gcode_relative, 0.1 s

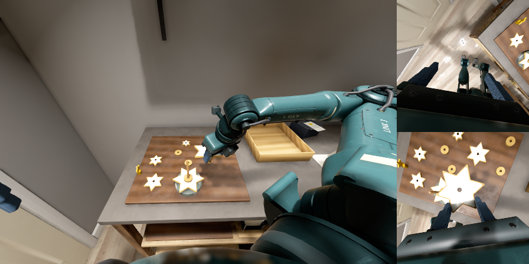R 343 -263 179, 34 0 -94, -1 -100 0, 55. L 356 217 290, 0 0 -100, 0 -100 0, 110. Base. Head -32 36. Camera 103 -47 512, 68 -43 -59, -54 -84 0

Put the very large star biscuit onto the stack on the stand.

T1 G91 G1 X2.4 Y11.3 Z-0.6 A0.0 B0.0 C0.0 S51.5
